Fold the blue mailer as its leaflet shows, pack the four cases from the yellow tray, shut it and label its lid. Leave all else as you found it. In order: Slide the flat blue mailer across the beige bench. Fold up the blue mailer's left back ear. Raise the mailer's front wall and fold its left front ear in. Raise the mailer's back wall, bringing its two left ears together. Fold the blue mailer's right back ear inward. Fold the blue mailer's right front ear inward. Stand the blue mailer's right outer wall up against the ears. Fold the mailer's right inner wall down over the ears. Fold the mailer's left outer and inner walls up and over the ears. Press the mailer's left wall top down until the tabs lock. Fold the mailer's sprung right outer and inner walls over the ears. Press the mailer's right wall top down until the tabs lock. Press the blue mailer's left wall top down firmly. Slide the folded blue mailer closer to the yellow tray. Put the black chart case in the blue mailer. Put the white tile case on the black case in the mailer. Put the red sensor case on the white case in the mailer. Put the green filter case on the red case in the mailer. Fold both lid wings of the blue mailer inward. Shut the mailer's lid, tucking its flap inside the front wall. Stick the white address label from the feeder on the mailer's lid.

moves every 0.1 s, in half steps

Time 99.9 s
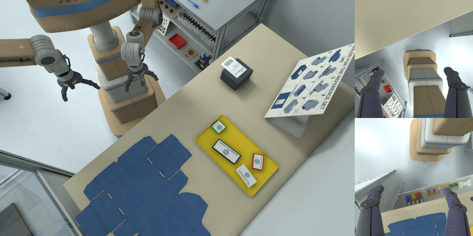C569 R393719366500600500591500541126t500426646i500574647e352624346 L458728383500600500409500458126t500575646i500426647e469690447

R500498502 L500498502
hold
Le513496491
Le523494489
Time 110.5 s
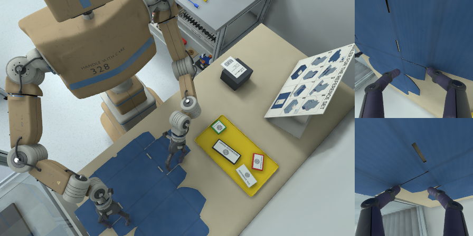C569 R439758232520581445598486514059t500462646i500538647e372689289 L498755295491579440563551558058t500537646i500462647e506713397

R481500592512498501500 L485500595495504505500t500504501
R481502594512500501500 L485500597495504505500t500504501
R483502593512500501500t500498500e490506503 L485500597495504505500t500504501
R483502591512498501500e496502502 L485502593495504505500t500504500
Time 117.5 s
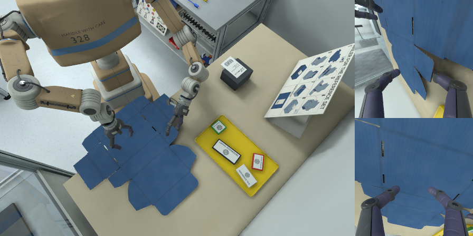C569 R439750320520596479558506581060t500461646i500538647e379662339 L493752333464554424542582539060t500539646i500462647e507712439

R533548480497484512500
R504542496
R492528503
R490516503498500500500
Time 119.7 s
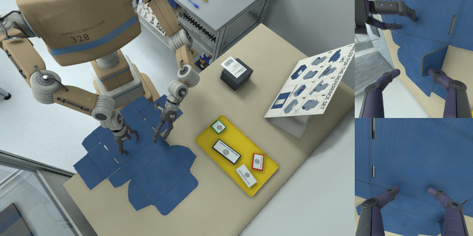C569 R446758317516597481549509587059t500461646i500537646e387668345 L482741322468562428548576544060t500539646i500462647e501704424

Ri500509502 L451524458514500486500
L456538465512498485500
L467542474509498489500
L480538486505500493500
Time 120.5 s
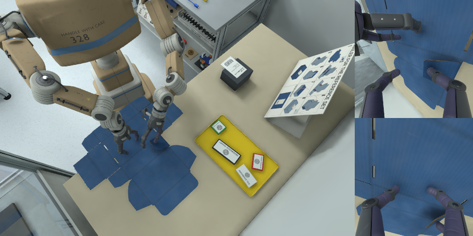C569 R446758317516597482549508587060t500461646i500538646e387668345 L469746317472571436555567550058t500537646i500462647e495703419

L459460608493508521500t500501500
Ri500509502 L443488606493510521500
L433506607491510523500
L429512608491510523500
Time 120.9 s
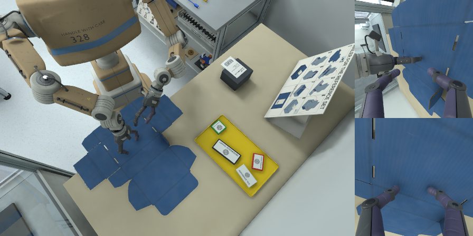C569 R446758317516597481549509587060t500461646i500538646e387668345 L457740343457561434546578542059t500538646i500462647e497718437

L429512608491510523500
Ri500510502 L431512605491510521500
L429510604491510521500
L429510606489508523500
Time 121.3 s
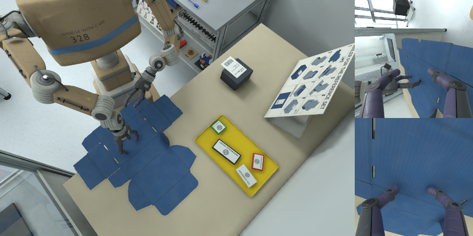C569 R446758317516597481549509587060t500461646i500538646e387668345 L442742366444549433535587534059t500538646i500462647e492729460

L436510595491508521500e453524609
L464504552e471510559
L488500515498502504500e492502517
hold
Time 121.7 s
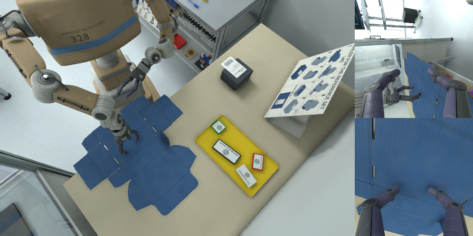C569 R446758317516597481549509587060t500461646i500538646e388668345 L433743378438541433528591530059t500538646i500462647e485732475

Ri500511502
hold
hold
L498500502
L498502502
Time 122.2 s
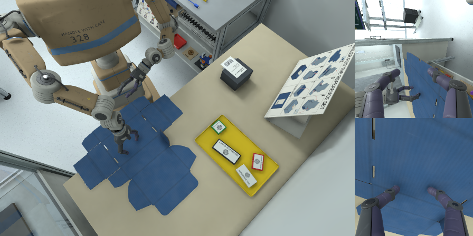C569 R446758317516597481549509587060t500461646i500538646e388668345 L433744378437540433528591529059t500538646i500462647e485732476

hold
hold
L489538495493500507500
L483574488484500514500
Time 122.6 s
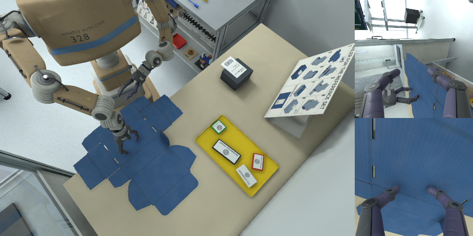C569 R446758317516597481549509587060t500461646i500538646e388668345 L432750377435536432524593526059t500538646i500462647e483733477

Ri500512502 L504562470484500514500
L528530453491498509500
L527486461498498500500
L513452479505500493500
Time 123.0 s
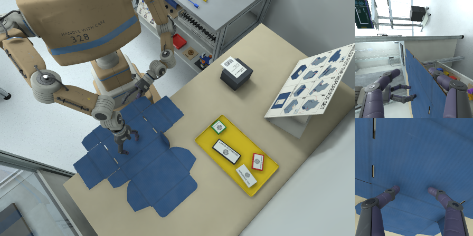C569 R446758317516597481549509587060t500461646i500538647e388668345 L436753370435530430520596522061t500540646i500462647e482733474

L505436476514502486500
Ri500511502 L508436469521502478500
L515444459523500477500t500496500
L524450452521500478500t500495500
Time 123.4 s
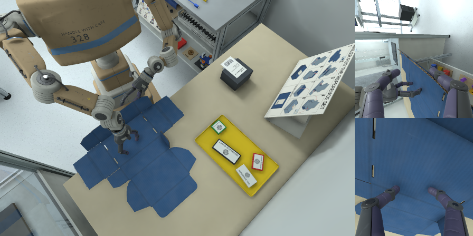C569 R446758317516597481549509587060t500461646i500538647e388668345 L439742363440549436533587536063t500542646i500462647e490730459

L528464451518502480500e553442389
L533478445521502478500t500494500e559424392
L534494448521500478500t500494500e551420407
L532506451519500478500e538422420
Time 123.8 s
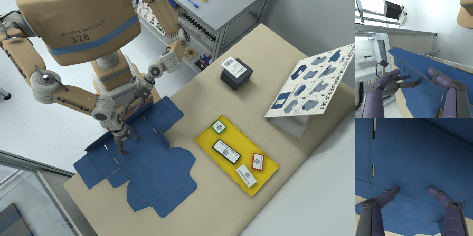C569 R446758317516597481549509587060t500461646i500538647e387668345 L446740353448566446545576548059t500538646i500462647e501716438

L527516457518500480500e522430430
L522520464516500482500t500497500e509442443
L513514479510500487500e504460462
L502502496505500493500t500501500e506476485
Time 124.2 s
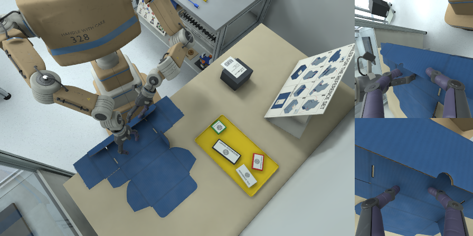C569 R446758317516597481549509587060t500461646i500538647e387668345 L450744347454576453552565555055t500534646i500462647e504704426

L486484520498500498500e512490501
Ri500510502 L467474540494500501500t500503500e520496514
L460482552t500504500e518500518
L461498558t500504500e508508517
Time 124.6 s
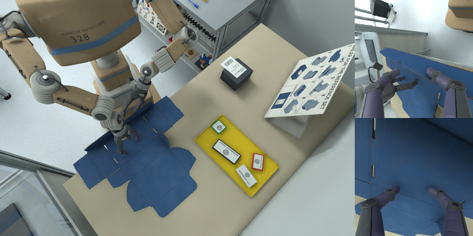C569 R446758317516597481549509587060t500461646i500538647e387668345 L444740355454574451551567554058t500537646i500462647e507703428

L479520574501504488500t500504500e516504520
L499538591501508472500e529482513
L509540592496514451500t500501500e521448478
L513534576491518439500t500499500e495426437
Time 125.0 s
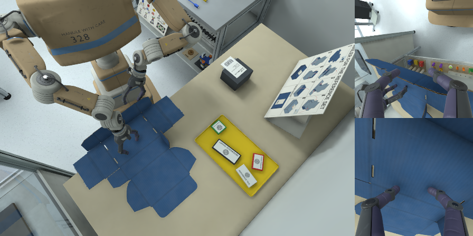C569 R446758317516597481549509587060t500461646i500538647e387668345 L444748373472583452571552548061t500539646i500462647e511699429

L511518544493512457500e484444444
hold
hold
hold
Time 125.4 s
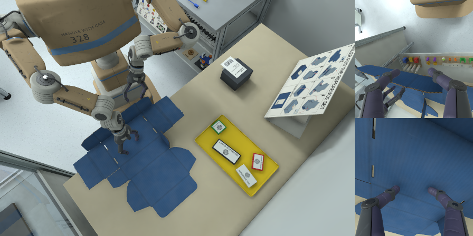C569 R446758317516597481549509587060t500461646i500538647e387668345 L446750377481585451578543545060t500539646i500462647e510692423

L528520485e527506531
Ri500510501 L556536468500504502500e549514564
L563514461498528500500
L553488462495552495500
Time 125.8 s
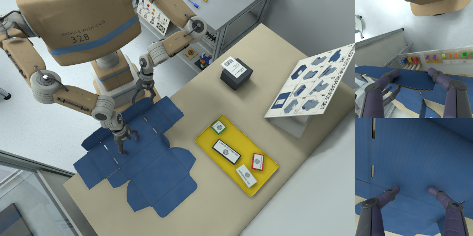C569 R446758317516597481549509587060t500461646i500538646e387668345 L456754370475585454584542533060t500538646i500462647e517692431

L532480468494558497500
L515486474496556500500
Ri500510502 L511490475496556500500
L507490475498556498500
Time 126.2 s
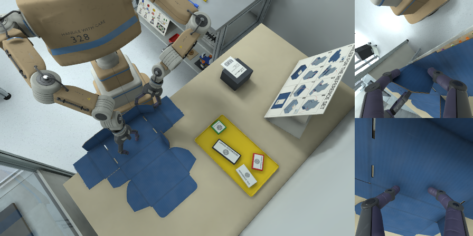C569 R446758317516597481549509587060t500461646i500538646e387668345 L460752365459585466591542493060t500539646i500462647e520687433

L494484465502568484500e461444425
L475476457502570470500e430422395
L452472450496534463500
L433476450490492463500t500500501
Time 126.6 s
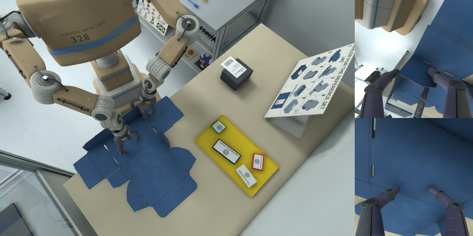C569 R446758317516597481549509587060t500461646i500539646e387668345 L455749357465592481588526461061t500539646i500461647e509675415

L427484455489454475500
Ri500510503 L426492463491432491500
L433496474494424501500
L447498486498428504500t500496499i500504499e429500471
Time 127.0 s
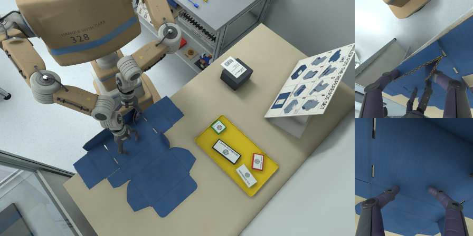C569 R446758317516597481549509587060t500461646i500538647e387668345 L441748349486593466599515502062t500540647i500461647e492675405

L462500494500444504500t500492499i500510499e442488477
Ri500510502 L482496498500470502500t500490498i500513498
L510482503498514496500t500495499i500506499
L531464508499546492500t500495499i500506499
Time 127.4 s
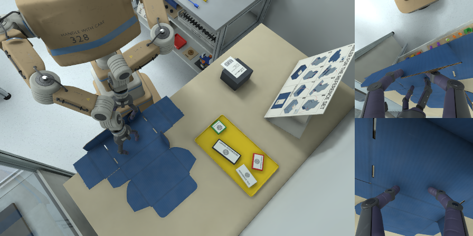C569 R446758317516597481549508587061t500461646i500539647e387668345 L437746348493593463597516521045t500532645i500470645e485672402

L538438504501524508500t500497500i500504500
L537418494501486528500t500498500i500502500
L537432490501458546500t500507501i500492501
L539458491503444559500t500509501i500489501
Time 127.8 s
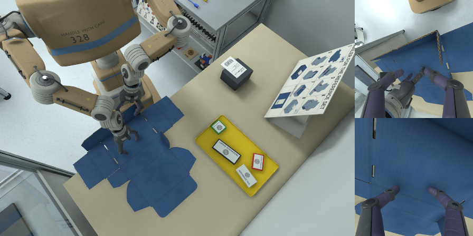C569 R446758317516597481549508587061t500461646i500539647e387668345 L446731346475588461587538530048t500533646i500468646e500669408

Ri500509501 L540472489505440563500
L538480486505438563500
Ri500509501 L536486482509436563500
L537490476515436564500
